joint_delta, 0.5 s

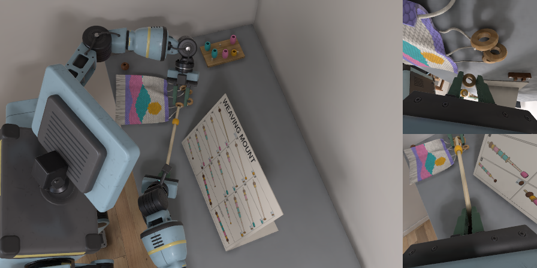R joints 110 21 -86 121 -126 57 35, 422 102 46, 24 66 -71, 94 -34 1, 9. L joints 125 62 -101 73 -43 90 77, 518 375 45, -23 -65 -72, 94 -33 0, 30. Torso joints 307. Base. Camera 407 -418 1440, 11 42 -90, 98 -18 3

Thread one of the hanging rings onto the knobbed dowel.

R500500500501499500500491 L514504506515500507521470 B500500500
